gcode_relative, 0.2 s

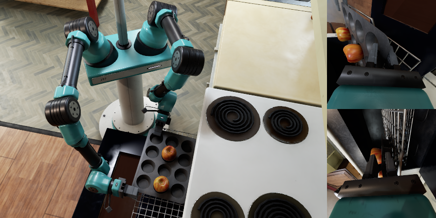R 756 -167 650, 53 84 -7, -5 -5 -100, 21. L 483 32 649, 62 -50 -60, -56 25 -79, 21. Camera 1237 -217 1987, -54 20 -82, 32 95 2

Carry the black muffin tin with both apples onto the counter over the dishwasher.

T2 G91 G1 X0.0 Y0.0 Z0.0 A0.0 B0.0 C0.0 S0.0
